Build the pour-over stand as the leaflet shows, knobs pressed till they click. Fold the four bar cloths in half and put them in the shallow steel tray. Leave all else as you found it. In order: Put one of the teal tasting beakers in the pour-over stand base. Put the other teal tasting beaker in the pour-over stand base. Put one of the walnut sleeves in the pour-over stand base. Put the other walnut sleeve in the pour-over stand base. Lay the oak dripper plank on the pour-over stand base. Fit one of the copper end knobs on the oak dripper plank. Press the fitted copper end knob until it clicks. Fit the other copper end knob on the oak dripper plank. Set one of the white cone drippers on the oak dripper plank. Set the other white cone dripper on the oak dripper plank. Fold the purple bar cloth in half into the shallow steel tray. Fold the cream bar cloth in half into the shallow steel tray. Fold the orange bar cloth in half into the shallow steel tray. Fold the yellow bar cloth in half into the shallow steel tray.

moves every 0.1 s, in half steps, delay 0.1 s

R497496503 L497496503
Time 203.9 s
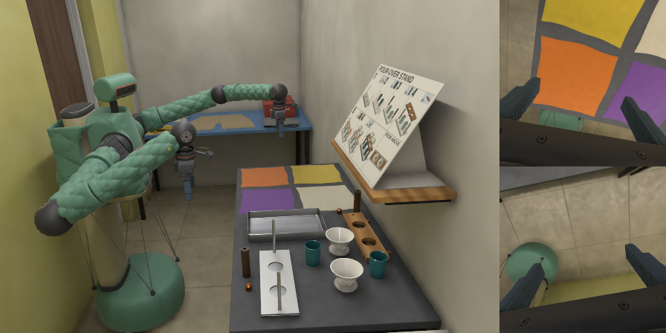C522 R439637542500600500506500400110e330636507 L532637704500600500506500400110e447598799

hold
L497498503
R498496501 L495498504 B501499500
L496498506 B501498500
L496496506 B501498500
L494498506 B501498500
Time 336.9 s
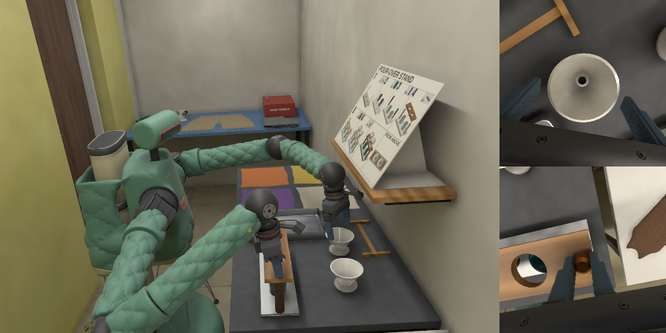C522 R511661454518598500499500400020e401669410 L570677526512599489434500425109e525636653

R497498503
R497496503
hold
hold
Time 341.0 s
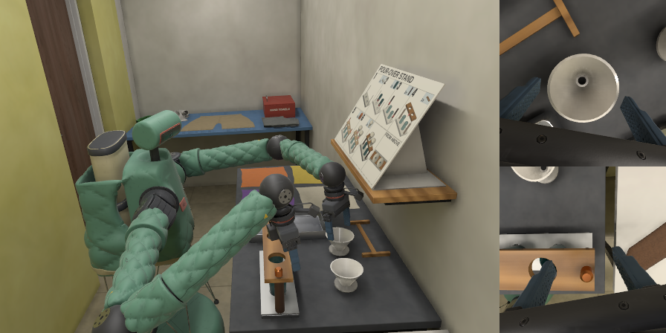C522 R521651455517599504522500402077e411660411 L570677526512599489434500425109e525636653

R523494505500484500500
R514496504500490500500
R505496503
R499496503499500498503
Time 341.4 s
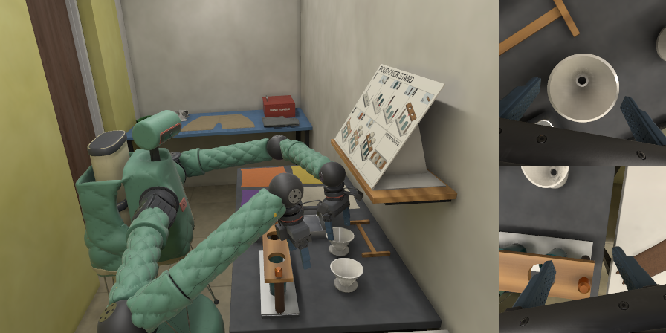C522 R526651456516598506532500405077e415657411 L570677526512599489434500425109e525636653

hold
R497496503500500500500
hold
hold
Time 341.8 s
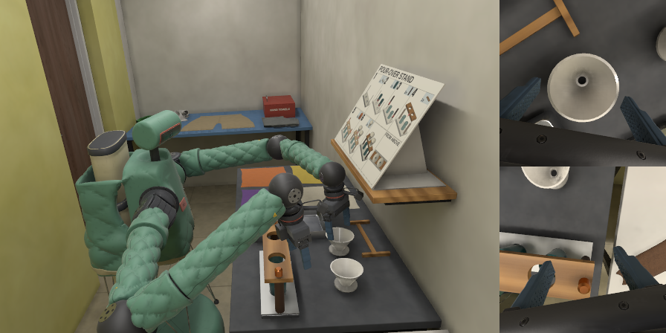C522 R526651456517598506532500405080e415657411 L570677526512599489434500425109e525636653

L498500501
L498502501
L498508501
L500512500
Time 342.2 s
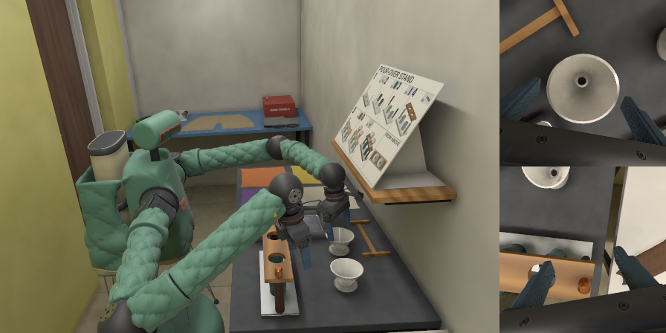C522 R526651456516598506532500405080e415657411 L570678526512599489434500425109e525637653

L500518500
L501520497
L501520497
L499516498
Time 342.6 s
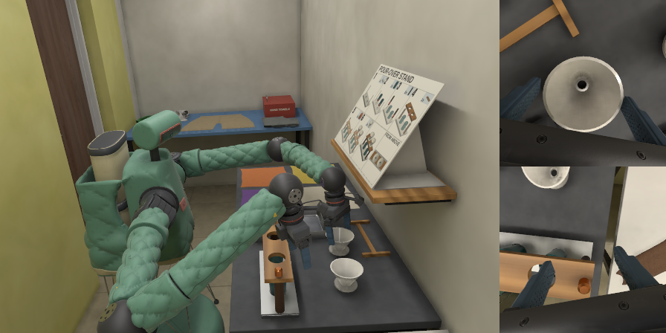C522 R526651456516598506532500405080e415657411 L571682525513599489434500425109e525639652

L498510501
L498504501
L499500503
hold
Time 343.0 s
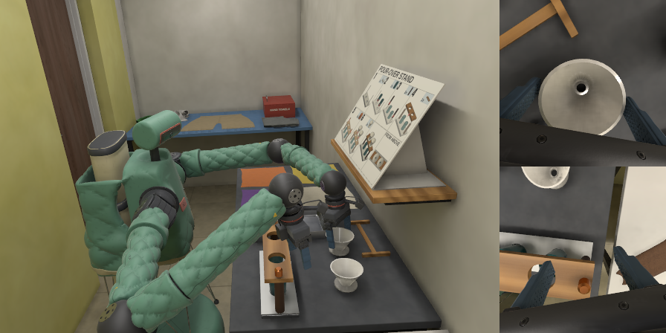C522 R526651456517598506532500405080e415657411 L571685525512599489434500425109e525640652

hold
hold
L498496501500500500495
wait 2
L497496503499500498495
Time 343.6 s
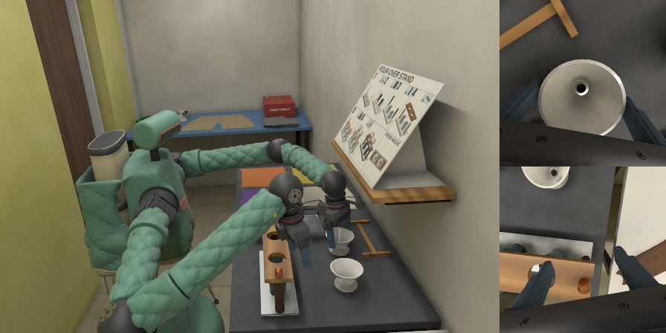C522 R526651456517598506532500405080e415657411 L571685525512599489434500425104e525640652

hold
L499498503500500500495
hold
L499498503500500500495
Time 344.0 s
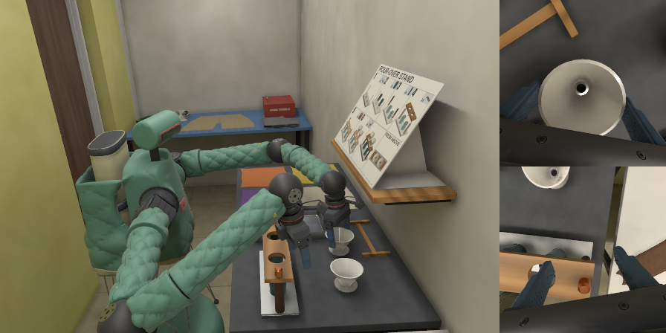C522 R526651456517598506532500405080e415657411 L571685525513599488434500425099e525640652

hold
L499498503500500500504
hold
hold
L496490501
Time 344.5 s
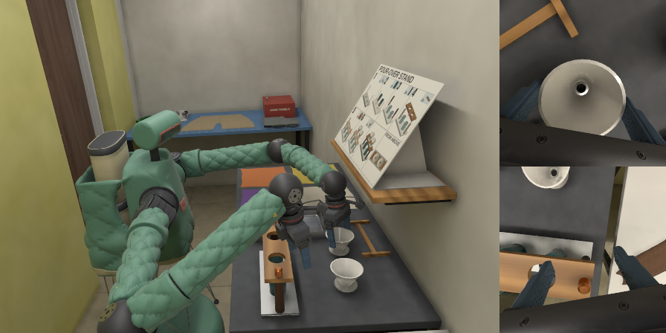C522 R526651456517598506532500405080e415657411 L571685525512599489434500425099e525640652

L492480503
L481466500
L466456499
L447452492
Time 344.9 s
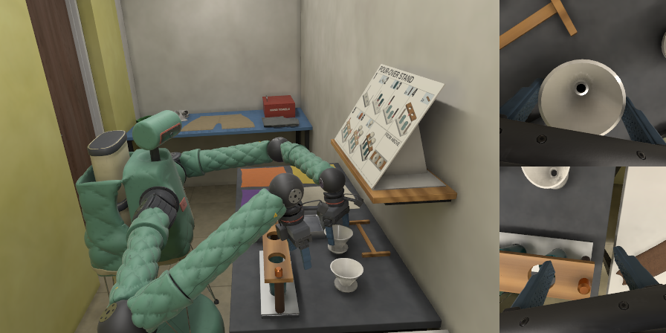C522 R526651456516598506532500405080e415657411 L569681525512599489434500425099e525639652

L435456488
L434456484
L439452482
L448442482
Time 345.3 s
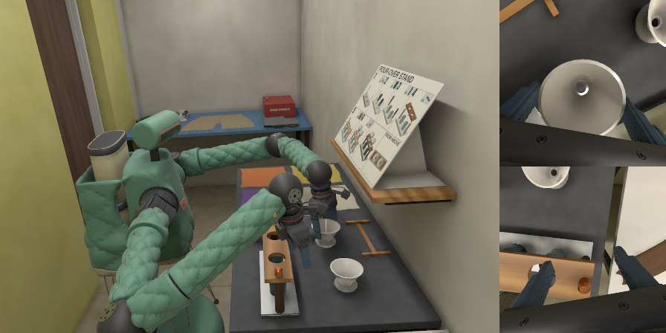C522 R526651456517598506532500405080e415657411 L557672522513599489434500425099e524633652

L453434480
L460430482
L460430480
L460432480
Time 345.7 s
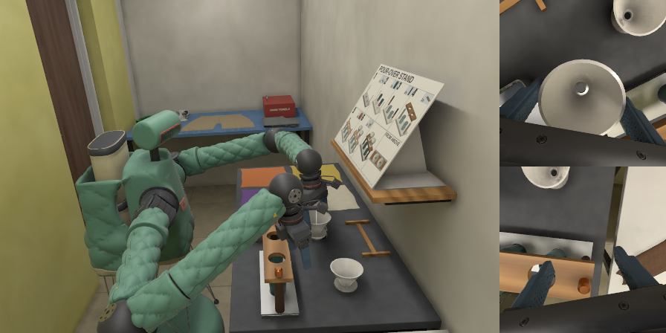C522 R526651456516598506532500405080e415657411 L548659517512599489434500425099e522626648

L457436478
L448444477
L435456475
L427470476
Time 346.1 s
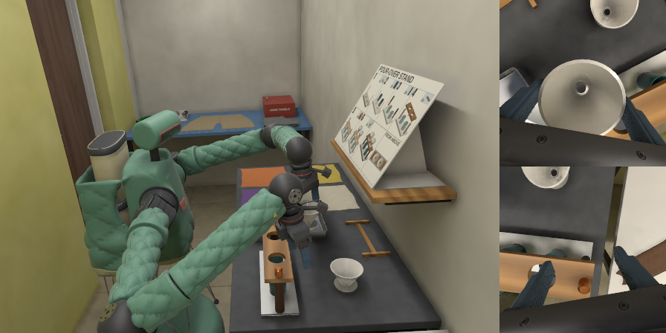C522 R526651456516598506532500405080e415657411 L538648512512599489434500425099e519619643

L425478476
L425484478
L425484476
L432490480
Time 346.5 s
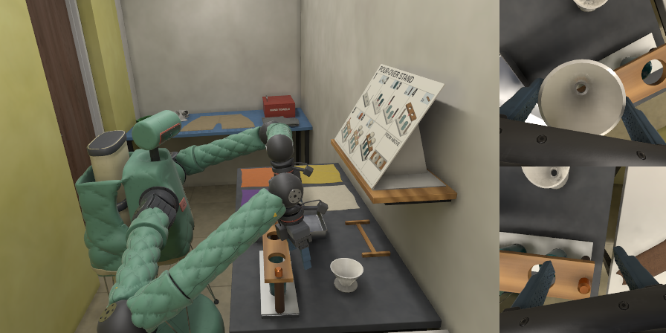C522 R526651456516598506532500405080e415657411 L523644507513599489434500425099e516615638

L442498483
L457504491
L475504496
L487502500
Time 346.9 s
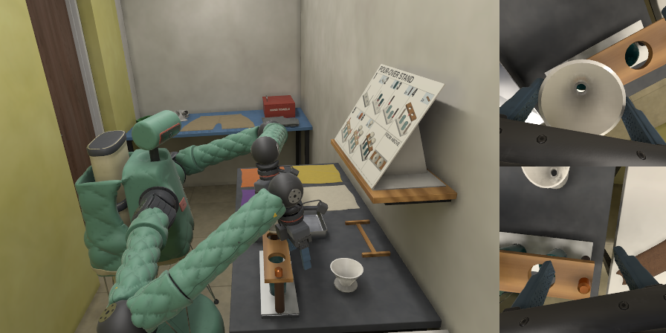C522 R526651456517598506532500405080e415657411 L513644504513599489434500425099e515613635

hold
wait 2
L497498503
L497500503
L497504503
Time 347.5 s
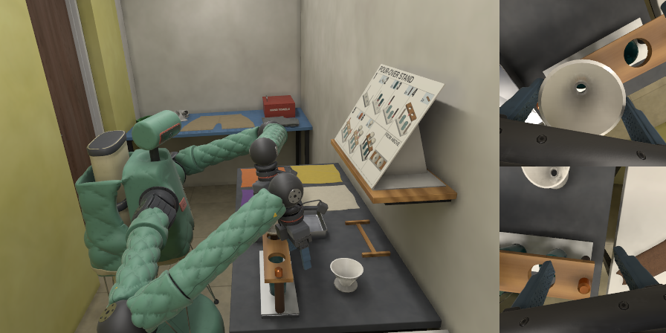C522 R526651456517598506532500405080e415657411 L512645504512599489434500425099e515613634

L497508503
L496512501
L496514501
L499512503
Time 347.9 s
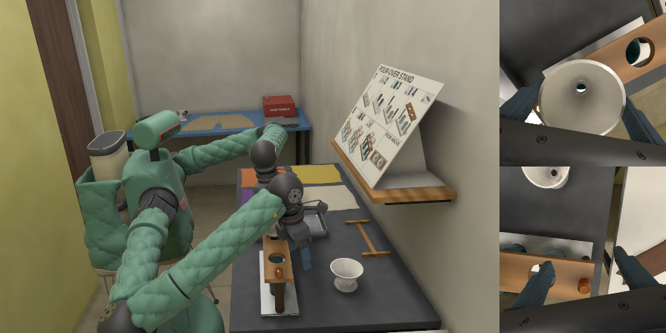C522 R526651456517598506532500405080e415657411 L512647504512599489434500425099e515614634

L499510503
L497506503
L496502501
hold
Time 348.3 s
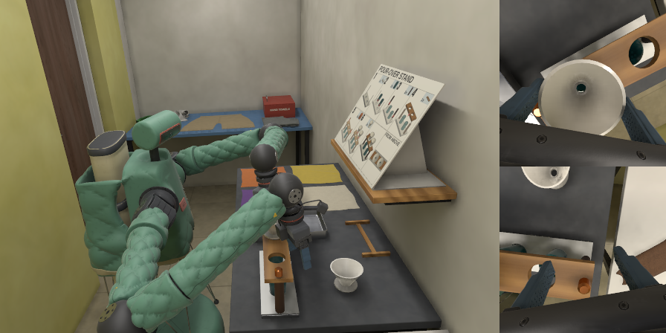C522 R526651456516598506532500405080e415657411 L512650504512599489434500425099e516616635

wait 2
L499498503
L499500503
L497500503
L497500503
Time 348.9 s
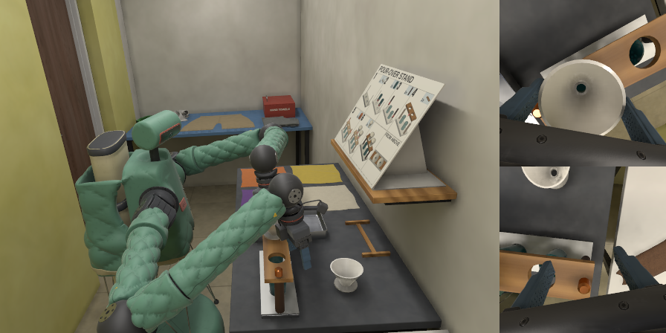C522 R526651456517598506532500405080e415657411 L512651504512599489434500425099e516616635

hold
hold
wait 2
L498498501
hold
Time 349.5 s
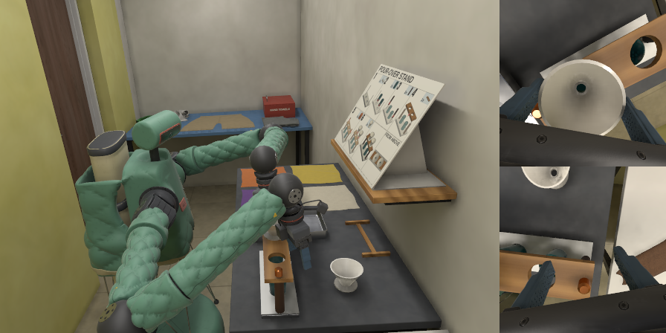C522 R526651456517598506532500405080e415657411 L512651504512599489434500425099e516616635

L497500503
L497498503
hold
hold
L498496501499500498511
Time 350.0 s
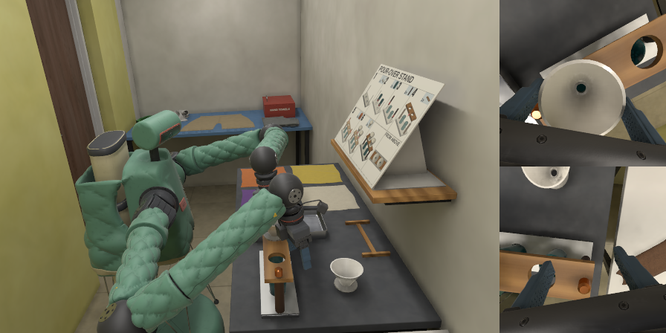C522 R526651456516598506532500405080e415657411 L512652504512599489434500425099e516617635

hold
L497496503
hold
hold
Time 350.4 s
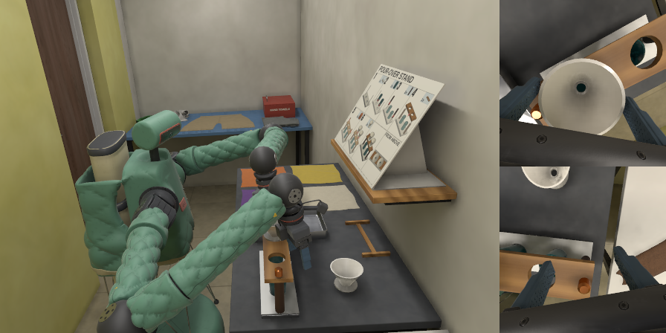C522 R526651456517598506532500405080e415657411 L512652504513598489434500425110e516616635

hold
L497488503
L495476504
L492454507
L490440516500498500497
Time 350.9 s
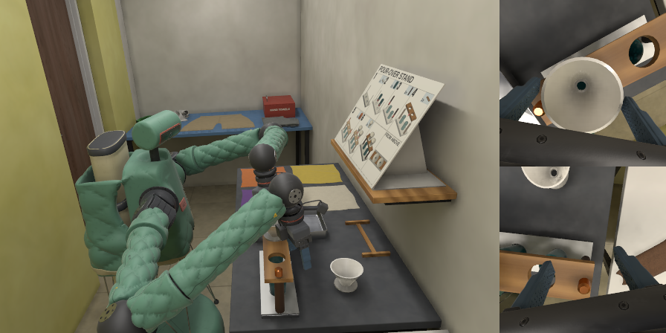C522 R526651456516598506532500405080e415657411 L511649504513598488434500425110e516615635

L490442541501496502500
L494456565501494504495
L499472587503492503500
L502488594503490503496
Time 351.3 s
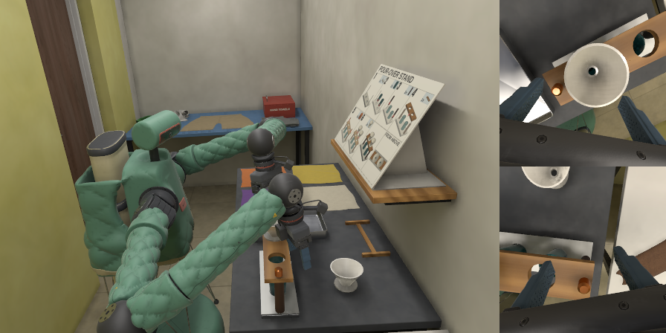C522 R526651456517598506532500405080e415657411 L510639513512599489436500423102e515611641

R498496501 L502496596504490505500
L502498594504490505496
L502498596504490505500
L502498596504490505496e505508574
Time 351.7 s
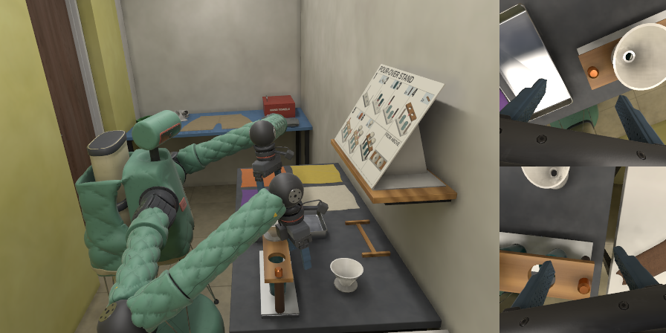C522 R526651456516598506532500405080e415657411 L511638533510599492442500419094e518611658

L502498596504490505500e502506577
L502498596503490503495
L504502596503488503500
L505506593504488505495e493504580
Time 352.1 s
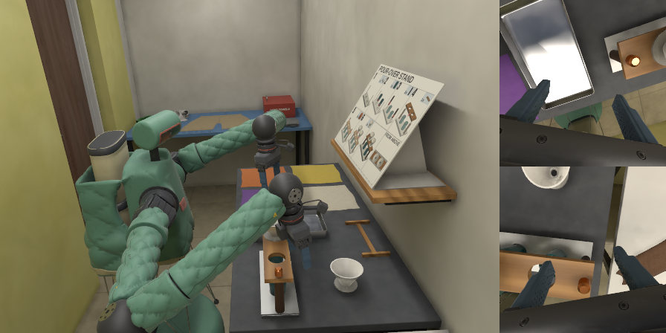C522 R526650456517598506532500405080e415657411 L512639553508600495448500415085e518612676

L505508593502488506500e487500582
L506508595501488504495e485504583
L506510595501488504500
L507508592503488503495
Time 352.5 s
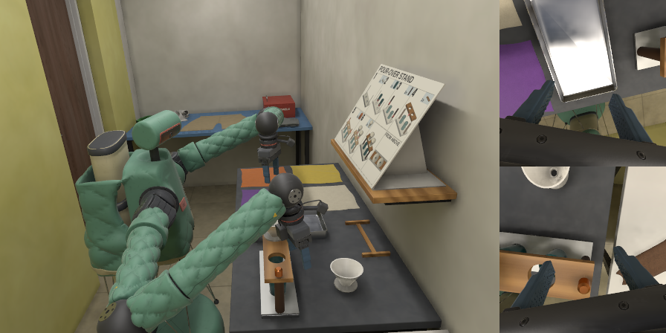C522 R526651456517598506532500405080e415657411 L514641572505600497456499410075e515612695

L508510594503488503500
L506510595501488504495
L505508593501488504500e478522579
L505508593503488503496e472512575
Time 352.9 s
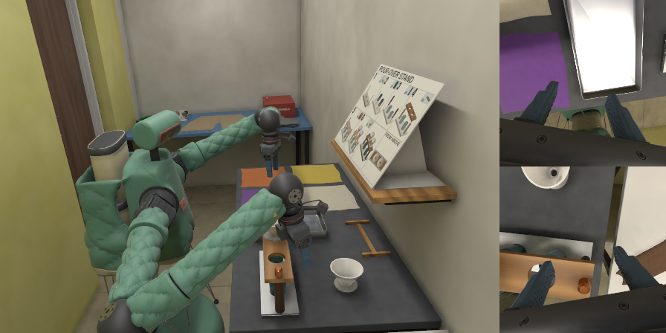C522 R526651456517598506532500405080e415657411 L516644591503600498464499407065e511617713

L505508585503490503500e461486572
L505506572501492504500e459480562
L502500552501494502500e473492540
L502502531501496502500e491506518
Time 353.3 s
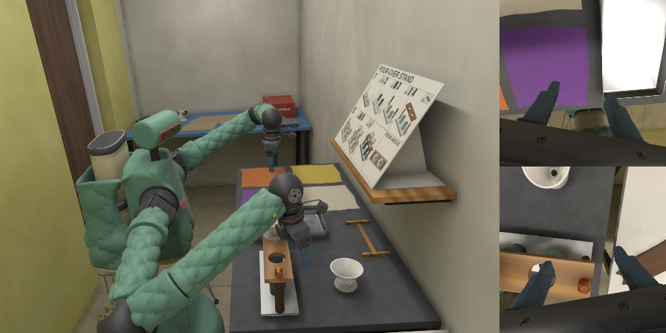C522 R526650456517598506532500405080e415657411 L517645608500600499470499404061e503615730

L501500515
L500498506
hold
hold
R504498505500496500500
